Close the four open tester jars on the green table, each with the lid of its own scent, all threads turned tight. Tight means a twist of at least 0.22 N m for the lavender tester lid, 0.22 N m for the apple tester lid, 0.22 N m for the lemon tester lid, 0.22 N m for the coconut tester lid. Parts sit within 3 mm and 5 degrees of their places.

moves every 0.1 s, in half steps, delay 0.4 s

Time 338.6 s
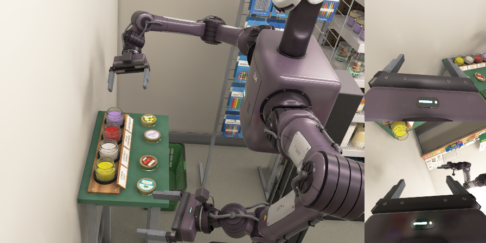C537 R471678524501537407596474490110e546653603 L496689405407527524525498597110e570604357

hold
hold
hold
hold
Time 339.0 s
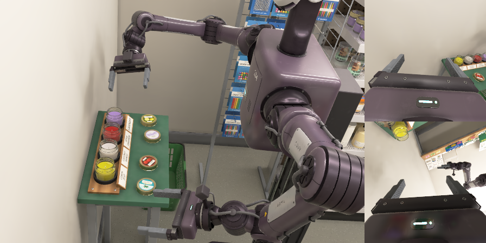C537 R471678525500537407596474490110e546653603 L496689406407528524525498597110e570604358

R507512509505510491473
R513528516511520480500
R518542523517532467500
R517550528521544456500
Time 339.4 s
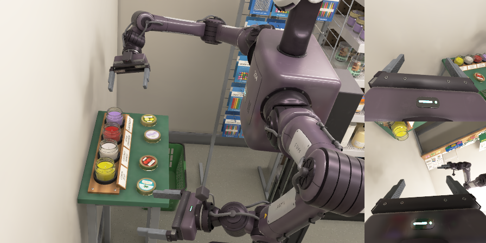C537 R471678525500537407596474490110e546653603 L496689406407527524525498597110e570604357

R517554528525552452500
R516552526526554449500
R516548524528554449500
R516546524532552448500
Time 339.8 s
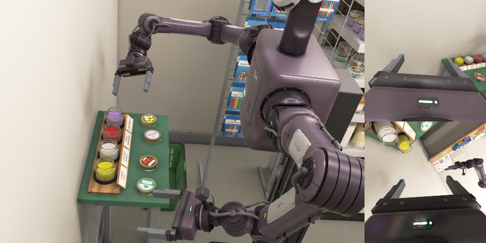C537 R473685529492547412586458470103e552653606 L496689406407527524525498597110e570604358

R518542522534552448500
R520540521537554450500e458486488
R520536521537552456500e452468489
R520532521536550460500e445464484
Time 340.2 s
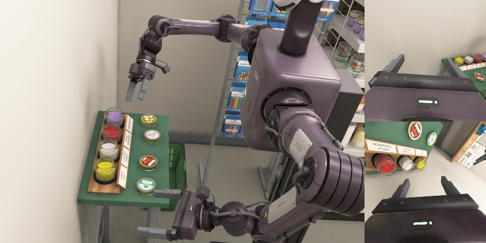C537 R477698535482572433538442428083e559652609 L496689406407527524525498597110e570604357

R522530521535550464500e444470479
R521528519533548468500e443470475
R521530519534550470500e441452473
R524532521534554472500e438442467
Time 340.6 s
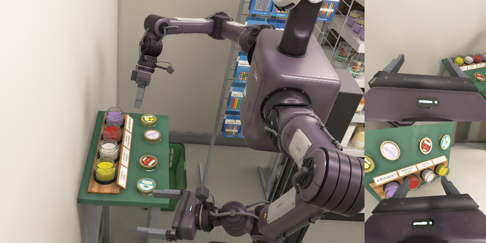C537 R480706539489591461487460409083e549647606 L496689406407527524525498597110e570604358

R526536524535560478500e446448466
R528540524532566485500e459456470
R530548526523572494500e480468487
R532558525513574504500e507492505
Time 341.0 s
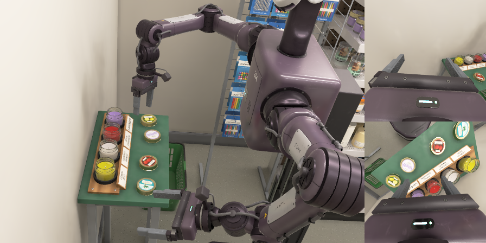C537 R485713543502599487446490416083e537637601 L496689405407528524525498597110e570604358

R534574523504568510500e525522520
R532582521496556513500e534536525
R523566517495532509500
R511546508
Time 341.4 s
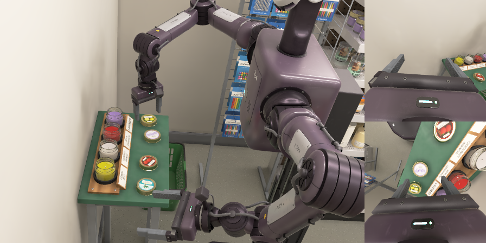C537 R490724548505600502411506455083e533631598 L496689405407527524525498597110e570604357

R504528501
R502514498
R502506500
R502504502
